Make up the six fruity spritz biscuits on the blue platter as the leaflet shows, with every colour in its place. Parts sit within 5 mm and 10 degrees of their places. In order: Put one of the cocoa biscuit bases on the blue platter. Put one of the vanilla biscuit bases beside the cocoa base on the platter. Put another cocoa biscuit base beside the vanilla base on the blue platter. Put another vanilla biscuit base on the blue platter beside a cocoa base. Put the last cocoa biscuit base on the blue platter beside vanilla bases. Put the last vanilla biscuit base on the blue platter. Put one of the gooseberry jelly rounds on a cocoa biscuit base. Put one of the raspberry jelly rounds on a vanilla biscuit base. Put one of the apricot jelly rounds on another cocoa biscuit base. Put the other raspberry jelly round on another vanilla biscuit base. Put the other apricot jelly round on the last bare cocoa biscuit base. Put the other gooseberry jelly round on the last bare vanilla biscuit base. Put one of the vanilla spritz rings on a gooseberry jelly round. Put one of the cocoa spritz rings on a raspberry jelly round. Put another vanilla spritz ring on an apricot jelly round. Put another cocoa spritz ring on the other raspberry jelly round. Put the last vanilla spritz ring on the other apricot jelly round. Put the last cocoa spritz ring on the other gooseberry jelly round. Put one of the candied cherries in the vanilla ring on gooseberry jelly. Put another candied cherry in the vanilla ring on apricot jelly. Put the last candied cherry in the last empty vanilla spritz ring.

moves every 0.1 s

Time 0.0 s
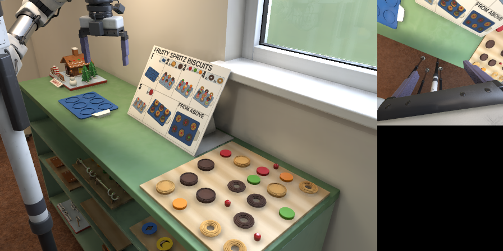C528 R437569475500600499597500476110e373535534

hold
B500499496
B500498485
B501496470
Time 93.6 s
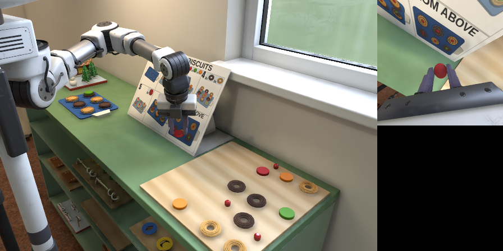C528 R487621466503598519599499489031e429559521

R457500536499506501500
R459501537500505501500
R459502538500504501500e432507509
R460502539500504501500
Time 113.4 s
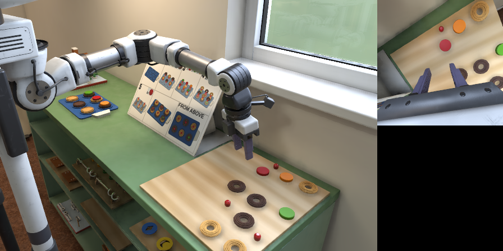C528 R539624437520598508538500408046e463562497

R548514496501506497500
R536512502501504498500
R522508505
R510504505
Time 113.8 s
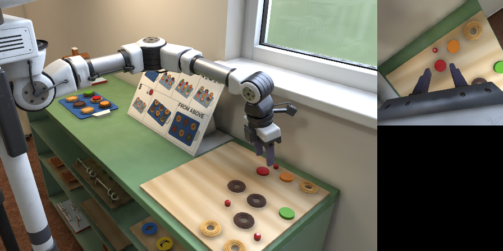C528 R552629437522597508534501406046e470566489

R503502503
hold
hold
R500511500500500499500
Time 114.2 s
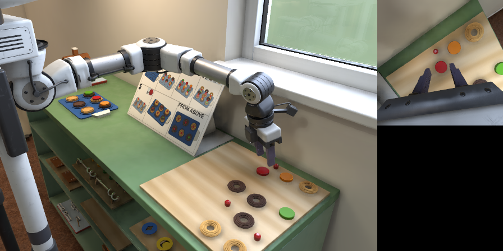C528 R553629437523597508534500406046e470566489

R500521501
R499522501
R500517501
R500511500499501500500
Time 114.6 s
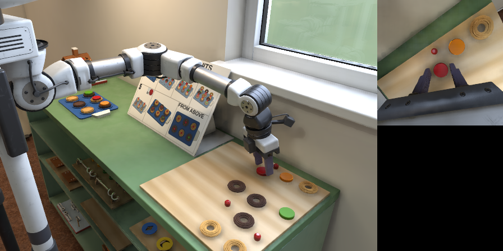C528 R552638437523597508534500406046e470570489

R500507500
hold
R500501500
hold
hold
R500500500500500500497
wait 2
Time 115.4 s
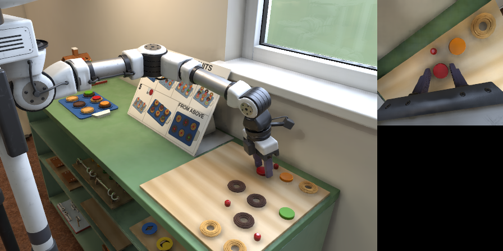C528 R552639437523597507533499406046e470571489

hold
R500500500500500500497
hold
R500500500500500500497
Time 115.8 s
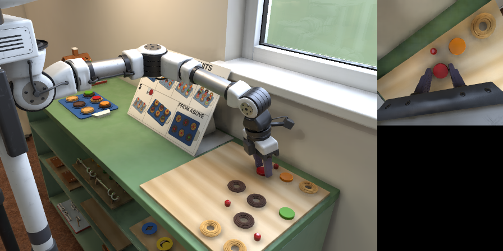C528 R552639437523597507533499406041e470571489

hold
R500500500500500500497
hold
R500500500500500500497
hold
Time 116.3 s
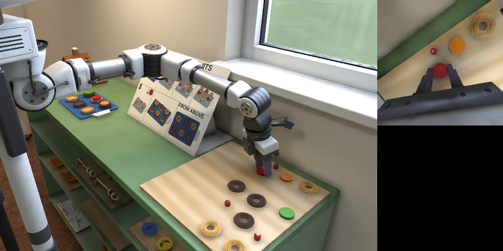C528 R552639437523597507533499406035e470571489

R499496500
R498487498501500500497
R490478496501499500500
R477472492500497501500
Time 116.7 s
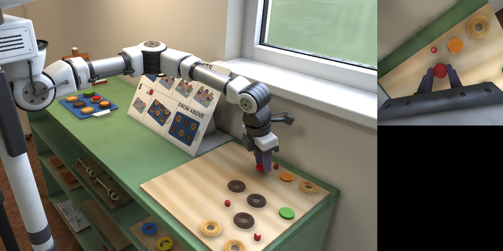C528 R551634437523597508533500406033e469568490

R465473496499494501500
R455479505499492502497
R450486515499491503500
R449491521498491503500e468494531
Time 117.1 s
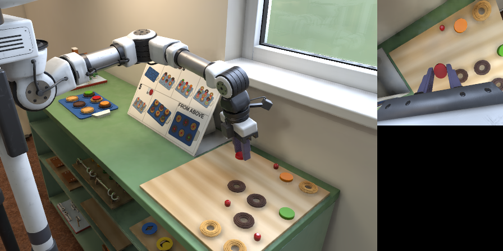C528 R533625438520598509543500410031e461561499

R450493525498491503500e465497531
R451495527499491503500
R452496529499491503500
R452498530499491503500
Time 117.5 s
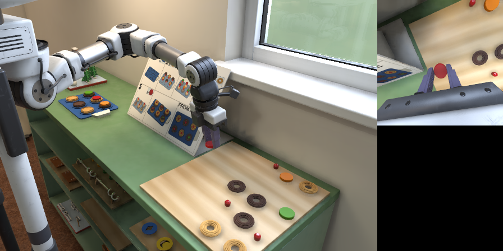C528 R512622450516598510555500416031e445559512

R453499531498492502500
R454499532498492502500
R454500533499492502500
R455500534499492502500e443502517
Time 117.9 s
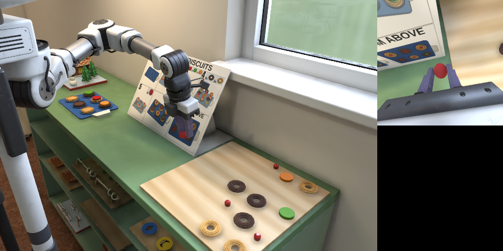C528 R492622464512599510564500423031e423558523

R456500534499493501500e442504512
R456501535500493501500e438503509
R456502535500493501500e437504504
R457501535499493501500
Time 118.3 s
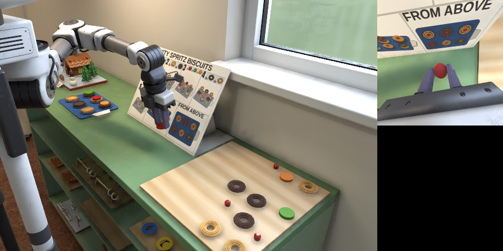C528 R473622479510599510572500431031e396560527

R458501536499493501500
R457501536500493501500
R457501536500493501500
R458501536500494501500
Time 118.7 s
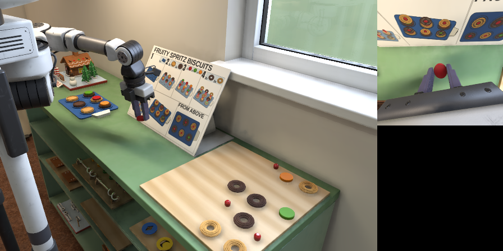C528 R455622494509599510579499438031e367561523

R459502536500494501500
R459502536501494500500
R458501536501494500500
R458501537501493500500e455507468
